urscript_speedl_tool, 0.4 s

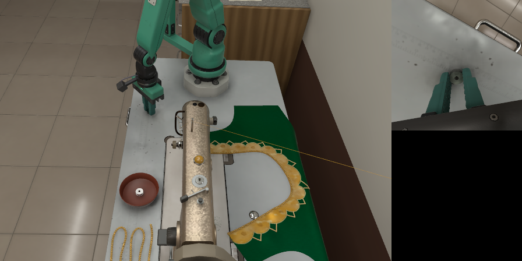R -122 819 845, 0 100 0, -66 0 75, 19. Camera 832, 3 74 68, 100 -4 0

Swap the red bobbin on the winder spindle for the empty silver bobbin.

speedl(in_tool([0.000, 0.000, -0.061, 0.00, 0.00, 0.00]), a=5)
rq_move(255)
